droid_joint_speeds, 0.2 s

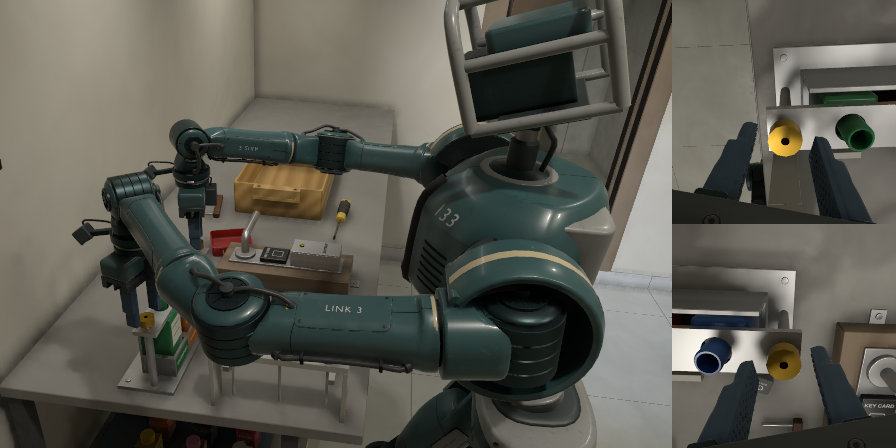R joints 78 32 -67 70 -106 102 19, 571 -228 167, 0 0 -100, 26 -97 0, 42. L joints 85 4 -77 54 -102 97 32, 573 23 169, 0 1 -100, -27 -96 -1, 42. Torso joints 393. Base. Camera 208 733 748, 8 -88 -47, -99 -12 6

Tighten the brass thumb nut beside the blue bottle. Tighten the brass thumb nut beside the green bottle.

[-0.08, 0.00, -0.03, 0.00, -0.04, -0.10, 0.02, 0.61, -0.08, 0.00, -0.04, 0.01, -0.04, -0.08, 0.04, 0.62, 0.000, 0.000, 0.000, 0.00]
